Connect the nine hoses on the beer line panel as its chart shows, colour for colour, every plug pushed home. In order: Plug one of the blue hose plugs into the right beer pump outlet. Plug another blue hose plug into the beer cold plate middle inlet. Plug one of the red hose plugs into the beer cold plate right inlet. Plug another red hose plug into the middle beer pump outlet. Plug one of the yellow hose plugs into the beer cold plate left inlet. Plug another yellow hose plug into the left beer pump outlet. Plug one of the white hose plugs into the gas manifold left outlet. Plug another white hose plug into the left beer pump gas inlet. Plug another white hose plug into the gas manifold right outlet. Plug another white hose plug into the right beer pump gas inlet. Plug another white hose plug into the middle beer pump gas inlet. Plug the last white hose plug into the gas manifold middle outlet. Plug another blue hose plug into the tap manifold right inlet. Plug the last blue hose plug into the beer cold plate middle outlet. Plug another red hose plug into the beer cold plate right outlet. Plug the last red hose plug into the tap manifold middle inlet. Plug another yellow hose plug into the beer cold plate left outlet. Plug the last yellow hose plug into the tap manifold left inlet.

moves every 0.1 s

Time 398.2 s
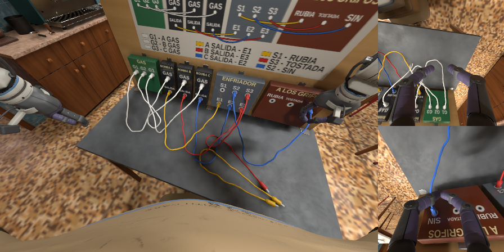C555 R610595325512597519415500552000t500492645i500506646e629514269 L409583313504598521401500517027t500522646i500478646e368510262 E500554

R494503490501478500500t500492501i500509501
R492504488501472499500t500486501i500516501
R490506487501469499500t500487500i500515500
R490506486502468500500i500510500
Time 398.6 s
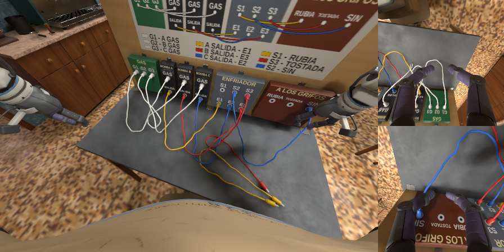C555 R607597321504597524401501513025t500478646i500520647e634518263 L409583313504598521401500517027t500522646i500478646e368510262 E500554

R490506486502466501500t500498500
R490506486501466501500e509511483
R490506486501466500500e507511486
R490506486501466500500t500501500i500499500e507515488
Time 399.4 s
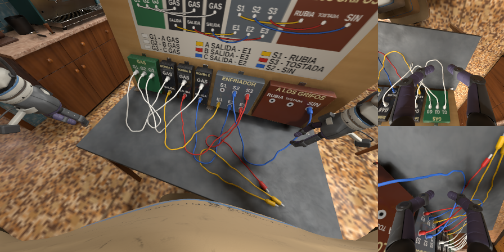C555 R598603310478596519435500424027t500478646i500521647e640530252 L409583313504598521401500517027t500522646i500478646e368510262 E500554

R490506488501466502500
R490506488501466502500
R489506487501466501500
R489506487500466501500
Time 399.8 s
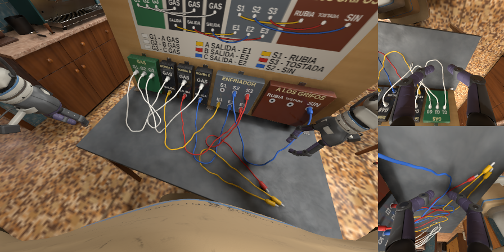C555 R593607305470595506480500402026t500478646i500521647e640530253 L409583313504598521401500517027t500522646i500478646e368510262 E500554

R489505488500466502500
R489505489500466502500
R489506488500466502500
R489506488500466502500
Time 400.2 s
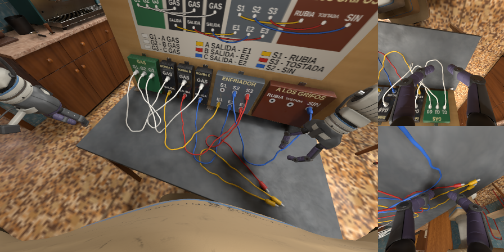C555 R589610300468594490530500405026t500478646i500521647e637528260 L409583313504598521401500517027t500522646i500478646e368510262 E500554

R489506488500466501500
R489506488499467501500
R488506487499466501500
R488506488499467501500
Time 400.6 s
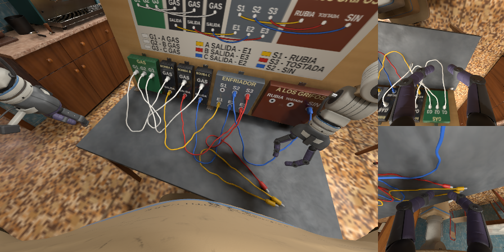C555 R584613295476594475572500430026t500478646i500521647e632525271 L409583313504598521401500517027t500522646i500478646e368510262 E500554

R487506487499467501500
R488505487499467501500
R488505487499466501500
R487506487498466501500
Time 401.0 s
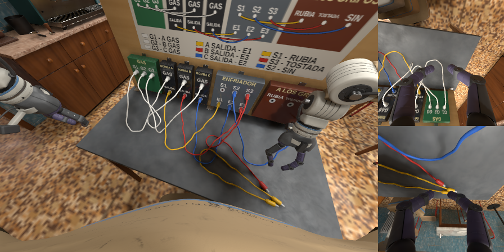C555 R579616289490593464596500473026t500478646i500521647e623523282 L409583313504598521401500517027t500522646i500478646e368510262 E500554

R487506487498467501500
R487507487499466501500
R488508487499467500500
R489511487499467500500
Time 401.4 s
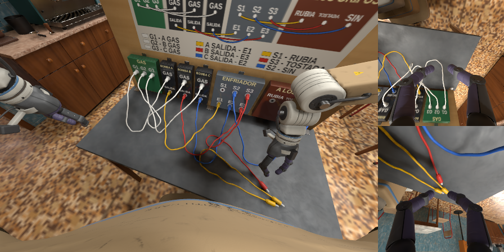C555 R574619284509592461597500523026t500478646i500521647e611523293 L409583313504598521401500517027t500522646i500478646e368510262 E500554

R492517488499472500500
R496522490499478500500
R500518493499486500500
R501512496500492500500e489505507
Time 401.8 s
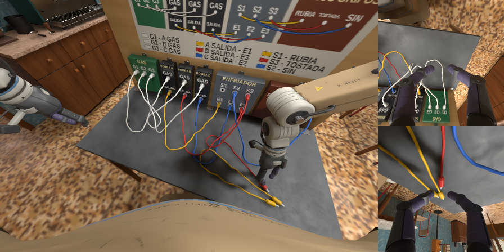C555 R573627281520591464587500549026t500478646i500521647e600529300 L409583313504598521401500517027t500522646i500478646e369510262 E500554

R501506498e494501503
hold
hold
hold
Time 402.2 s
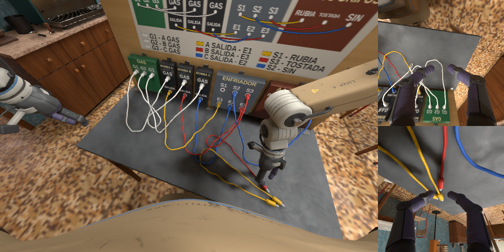C555 R573628281521591465586500551026t500478646i500521647e599529301 L409583313504598521401500517027t500522646i500478646e368510262 E500554

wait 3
R501500499
R502500499
hold
hold
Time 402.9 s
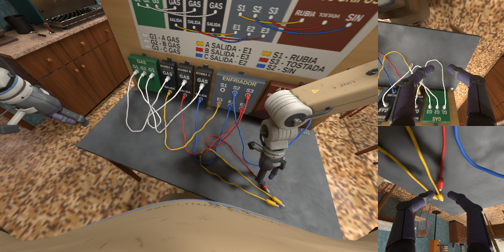C555 R574629281521591465586500551026t500478646i500521647e599529301 L409583313504598521401500517027t500522646i500478646e368510262 E500554

hold
R499503503
R497507508
R495513512
R495517513501501500500
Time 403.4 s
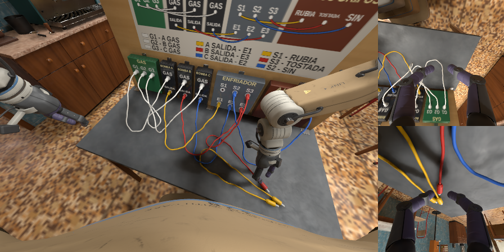C555 R572632284521591464586500551026t500478646i500521647e597531302 L409583313504598521401500517027t500522646i500478646e368510262 E500554

R497519508
R500517502
R501512499
R501506497
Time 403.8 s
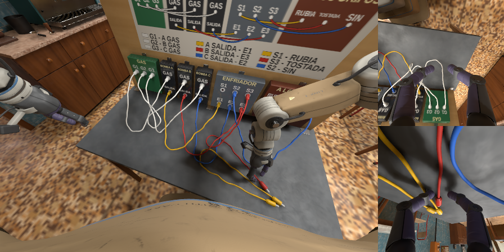C555 R571639286521591464587500550026t500478646i500521647e594537304 L409583313504598521401500517027t500522646i500478646e368510262 E500554

R502502496
R504501493
R506501489e509506496
R508501486t500499501e513511495
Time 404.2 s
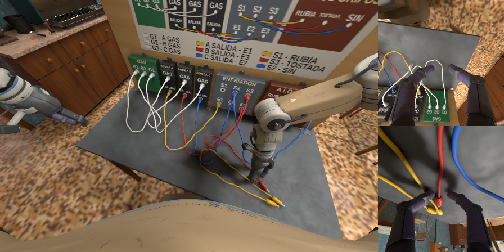C555 R572639285520591465587500550025t500479645i500521646e596538303 L409583313504598521401500517027t500522646i500478646e369510262 E500554

R508501486i500501501
R508501487t500498501i500502501
R506501490
R505501492t500497501
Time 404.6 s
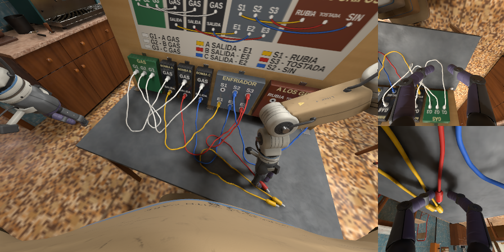C555 R575639280520592465587500550025t500479646i500521646e600539301 L409583313504598521401500517027t500522646i500478646e369510262 E500554

hold
R503501496i500503501
Rt500497501
hold
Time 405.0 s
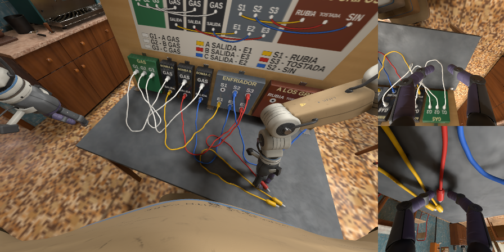C555 R575639279520592465587500550026t500478646i500521646e601539301 L409583313504598521401500517027t500522646i500478646e369510262 E500554

hold
hold
R502501496t500504500i500496500
R502501495
R502502496t500505500i500495500
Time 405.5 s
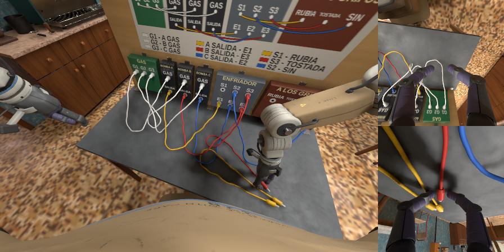C555 R575639279520591465587500550024t500480646i500520647e601540301 L409583313504598521401500517027t500522646i500478646e369510262 E500554

R501502497t500504500i500495500
Rt500504500
Rt500504500i500495500
R502502498500500500500t500504500i500495500
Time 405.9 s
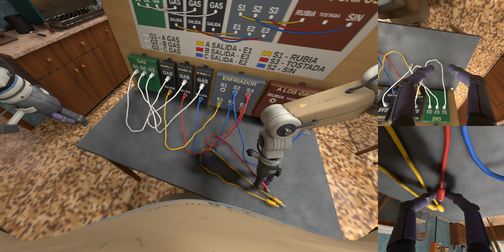C555 R575639278520591465587500550014t500484646i500515647e601540301 L409583313504598521401500517027t500522646i500478646e369509262 E500554

Rt500501500i500499500
Rt500511496i500484493
Rt500522489i500469482
Rt500529483i500460473
R502502499i500462475
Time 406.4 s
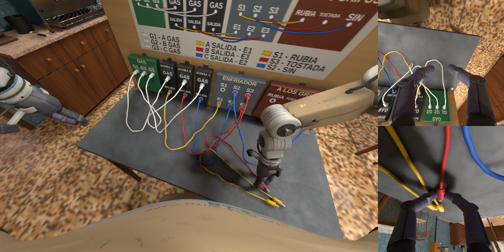C555 R575639278520591465587500550010t500486645i500512645e601540301 L409583313504598521401500517027t500522646i500478646e369509262 E500554

R502500499i500462475
R502493499500501500500t500527485
R501484500500503500500
R498472501500508500500t500522489i500467481
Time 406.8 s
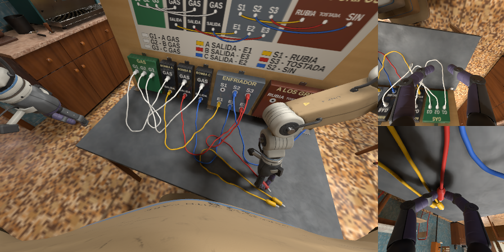C555 R575636278519591464588501548009t500487645i500513645e602538300 L409583313504598521401500517027t500522646i500478646e368509262 E500554

R495464503500514500500t500516493i500475488
R492463507500523500500t500513495i500480491
R490467511500530499500t500517493i500475488
R491471513499533500500t500520491i500471485
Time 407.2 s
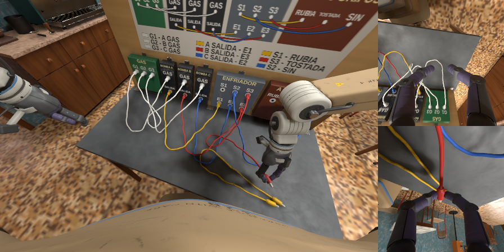C555 R572622281508592461598500519010t500486645i500513646e609529296 L409583313504598521401500517027t500522646i500478646e368510262 E500554

R493473515499534500500t500523488i500468481e520486484
R495474516499534500500t500525486i500464478
R495473518500534500500t500524487i500465479
R496473517500533500500t500518491i500473486
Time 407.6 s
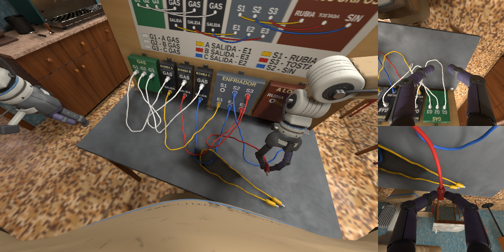C555 R568612288488591461595500470010t500486645i500513646e618524288 L409583313504598521401500517027t500522646i500478646e368510262 E500554

R496473517500534500500t500512495i500481492
R498475517499534500500
R501479517500533500500
R504482517500533500500
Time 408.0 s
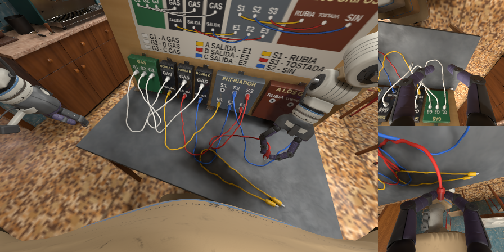C555 R567601297471591472569500428011t500486645i500513646e625523279 L409583313504598521401500517027t500522646i500478646e368510262 E500554

R507484517500533500500t500514494i500479490
R510487517500533500500t500513494i500481491e514502480
R512489517500534500500e513501479
R513489517500534500500
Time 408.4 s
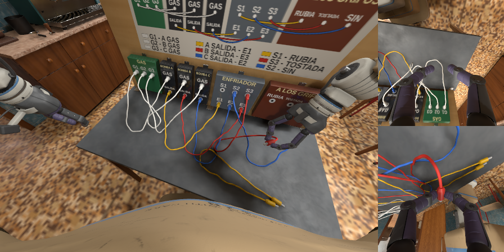C555 R570596304462591486533500406011t500486645i500513646e632524270 L409583313504598521401500517027t500522646i500478646e368510262 E500554

R513490517500534500500t500516493i500477489
R512491516500533500500t500514494i500479490
R513491516501534500500t500513495i500481492
R515493516501534500500t500516493i500477489
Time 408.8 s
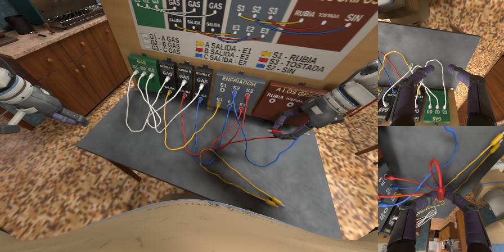C555 R576592313460591509478499403011t500486645i500513646e636526263 L409583313504598521401500517027t500522646i500478646e368510262 E500554

R517495515500534500500t500519491i500473486
R519498514500534500500t500522489i500469483
R521500514500534499500t500524487i500466479
R522501514500533499500t500527485i500463476
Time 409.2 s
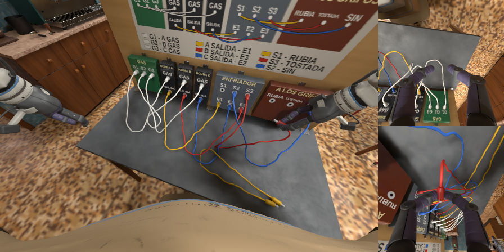C555 R584592320469591527433499425010t500486645i500513646e638528259 L409583313504598521401500517027t500522646i500478646e368510262 E500554

R522502513500533500500t500528484i500461474
R522503513501534500500t500527484e499497501
R522503513501533499500
R523502514500533499500t500524487i500464478
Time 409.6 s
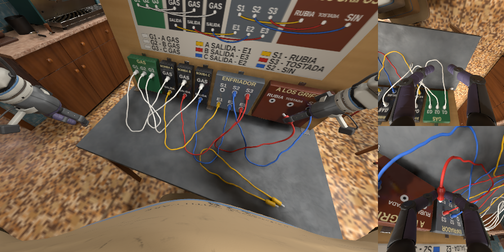C555 R594593327485591539406499465009t500487645i500513646e638528259 L409583313504598521401500517027t500522646i500478646e368510262 E500554

R523503515500534499500t500527485i500461474
R523506519500534499500
R522509523501533499500
R518510523501526500500
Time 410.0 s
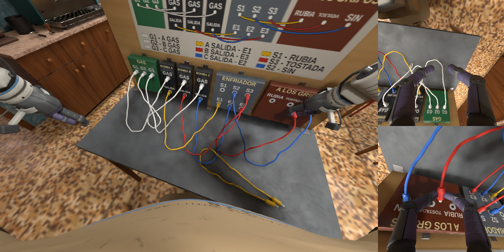C555 R605596335505591541401500514009t500487645i500513646e634526267 L409583313504598521401500517027t500522646i500478646e368510262 E500554

R513510522501518500500
R507508515500510499500
R504504508500505499500
R501501503t500525486i500463477
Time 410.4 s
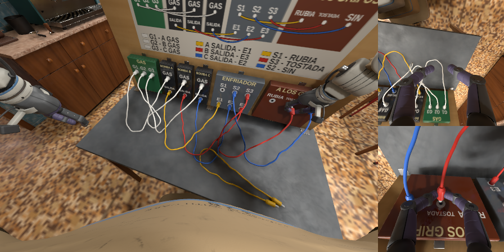C555 R609600343513591539405500532009t500487645i500513646e630526273 L409583313504598521401500517027t500522646i500478646e368510262 E500554

R500500501t500519491i500471484
Rt500513494i500479490
Rt500511495i500481491
Rt500512495
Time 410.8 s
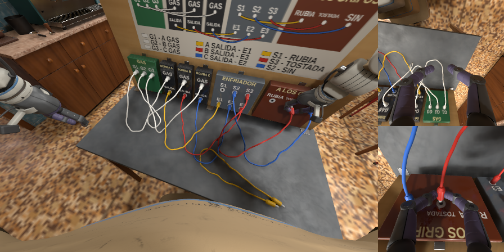C555 R609601343513591539405500532010t500486645i500513646e630527274 L409583313504598521401500517027t500522646i500478646e368510262 E500554

Ri500482492
hold
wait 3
R499498499
hold
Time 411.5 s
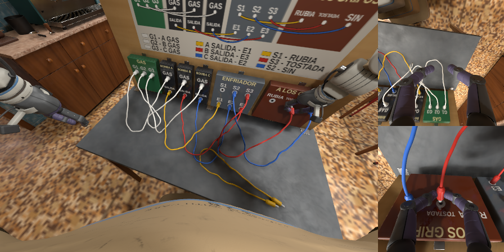C555 R609600343513591539405500532011t500485646i500513646e630527274 L409583313504598521401500517027t500522646i500478646e368510262 E500554

hold
hold
R501497504495500502500
R502496509490500503500e485489518
